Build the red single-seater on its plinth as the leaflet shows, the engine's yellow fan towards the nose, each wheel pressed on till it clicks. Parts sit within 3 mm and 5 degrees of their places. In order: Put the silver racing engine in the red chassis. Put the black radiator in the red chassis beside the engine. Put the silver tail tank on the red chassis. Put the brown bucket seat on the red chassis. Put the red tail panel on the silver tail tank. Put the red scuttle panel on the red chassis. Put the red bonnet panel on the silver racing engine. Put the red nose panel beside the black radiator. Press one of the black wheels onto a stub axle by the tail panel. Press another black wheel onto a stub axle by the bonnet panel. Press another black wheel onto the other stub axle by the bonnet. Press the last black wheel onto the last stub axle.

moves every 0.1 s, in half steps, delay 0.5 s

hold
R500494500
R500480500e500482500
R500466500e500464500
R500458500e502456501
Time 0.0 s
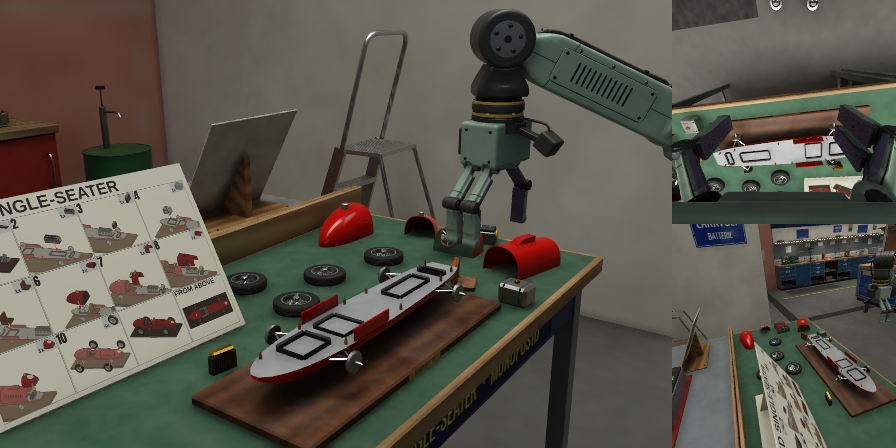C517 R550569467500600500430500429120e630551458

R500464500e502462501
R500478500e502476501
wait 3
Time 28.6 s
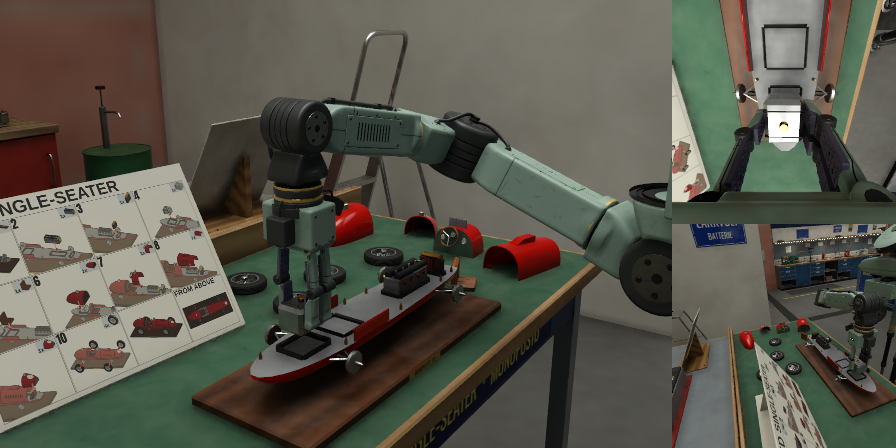C517 R488595468500600501579501439043e551553529

R500516500
hold
hold
R500504500500498500518
hold
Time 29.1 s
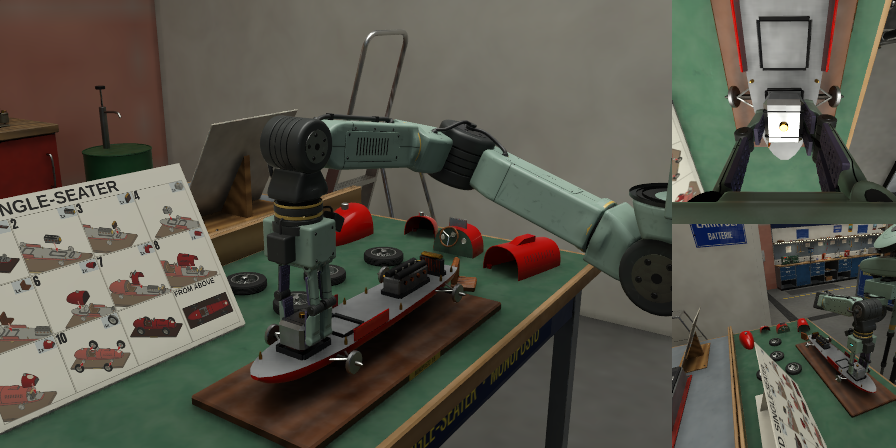C517 R488601468500600500579500439043e550556531

R499502502500500500500
hold
hold
hold
hold
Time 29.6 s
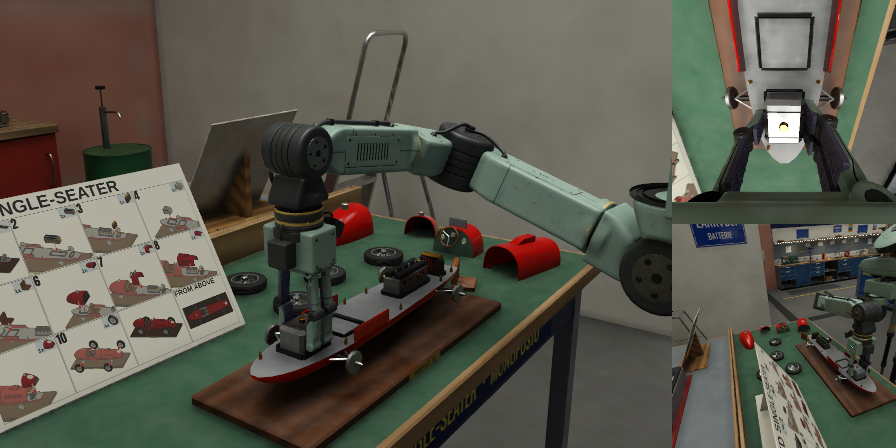C517 R488603468500600500580500440051e550557531

hold
R506458506e509474497
R512422518500498500481e520458499
R531432544500496500500e537470524
R550464570500492500500e556490553
R559488586500490500500e567504567
R562496588501490498500e573510568
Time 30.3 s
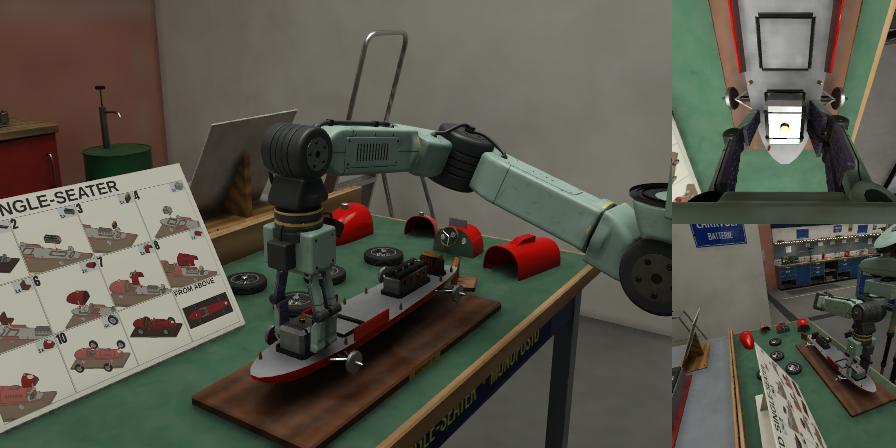C517 R488600468500600500580500439061e551555531

R562498588499490497500e574514562
R561500587499490497500e576518556
R562500588501490498500e578520553
R561498587501490498500e582514546
R562498588501490498500e598494537
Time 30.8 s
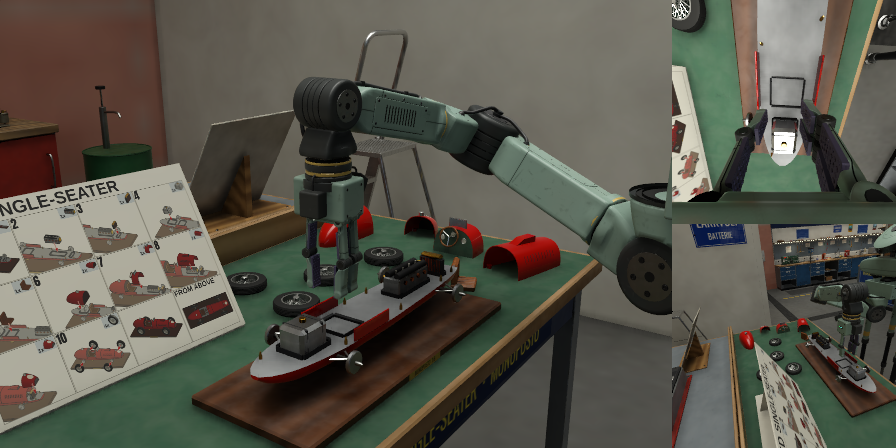C517 R500590486499600500584501445042e566552544

R562500588499490497500e596498531
R561498587499490497500e593504526
R561498587501490498500e598494518
R561498587501490498500e595496511
R562498588500490500500e595494504
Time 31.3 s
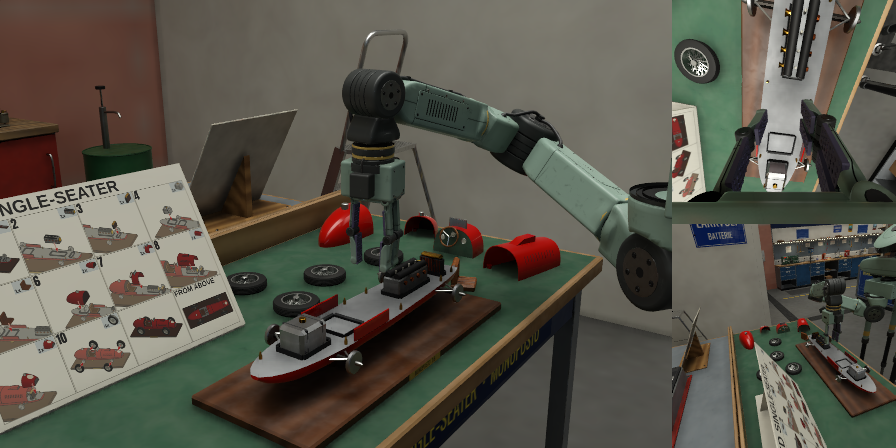C517 R517589509500600500588500453042e589555557

R561498587500490500500e591494499
R561498587501492498500e583498496
R561498587501490498500e579492489
R559498586501490498500e572496487
R561500587500490500500e564506489
